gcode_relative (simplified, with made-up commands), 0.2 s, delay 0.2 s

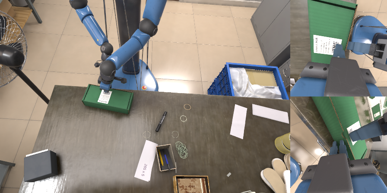R 405 -77 40, 79 8 -61, 60 -33 73, 10. L 452 -76 76, -2 -17 -98, -99 15 0, 0. Base. Camera 958 137 973, -47 1 -88, -6 100 5

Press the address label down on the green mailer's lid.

T1 G91 G1 X-22.0 Y-1.5 Z5.0 A0.0 B0.0 C0.0 S50.1
T2 G91 G1 X-0.2 Y2.3 Z20.6 A0.0 B-0.3 C0.0 S40.0
